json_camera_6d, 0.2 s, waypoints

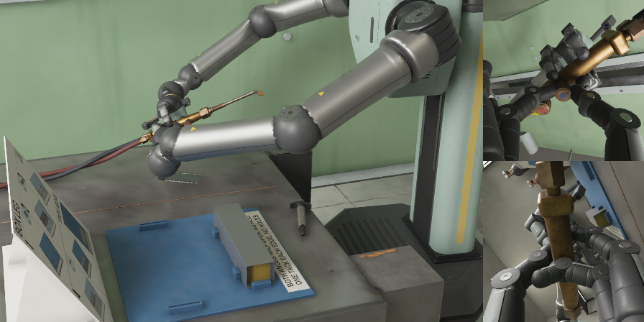R -184 -87 1932, 8 45 -89, 46 77 44, 0, tips 0 -16 147, 23 13 146, 0 -19 107, -23 16 147. L -167 -81 1894, 4 -35 94, -94 -33 -9, 11, tips 0 15 144, 23 -82 144, 0 -14 145, -23 -85 142. Base. Camera 1330, -1 -91 -42
{"right": {"position": [-0.184, -0.087, 1.932], "rotation": [-0.884, 0.445, 0.142, 0.459, 0.773, 0.438], "gripper": 0.000, "thumb": [0.000, -0.016, 0.147], "index": [0.023, 0.013, 0.146], "middle": [0.000, -0.019, 0.107], "ring": [-0.023, 0.016, 0.147]}, "left": {"position": [-0.167, -0.081, 1.894], "rotation": [-0.341, 0.878, 0.337, -0.939, -0.332, -0.086], "gripper": 0.011, "thumb": [0.000, 0.015, 0.144], "index": [0.023, -0.082, 0.144], "middle": [0.000, -0.014, 0.145], "ring": [-0.023, -0.085, 0.142]}, "base": [0.000, 0.000, 0.000]}

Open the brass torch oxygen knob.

{"right": {"position": [-0.184, -0.089, 1.931], "rotation": [-0.883, 0.446, 0.144, 0.461, 0.772, 0.438], "gripper": 0.000, "thumb": [0.000, 0.005, 0.138], "index": [0.023, 0.002, 0.142], "middle": [0.000, -0.027, 0.106], "ring": [-0.023, 0.002, 0.141]}, "left": {"position": [-0.168, -0.081, 1.893], "rotation": [-0.350, 0.873, 0.338, -0.936, -0.342, -0.087], "gripper": 0.000, "thumb": [0.000, 0.000, 0.137], "index": [0.023, -0.082, 0.144], "middle": [0.000, 0.009, 0.134], "ring": [-0.023, -0.087, 0.141]}, "base": [0.000, 0.000, 0.000]}
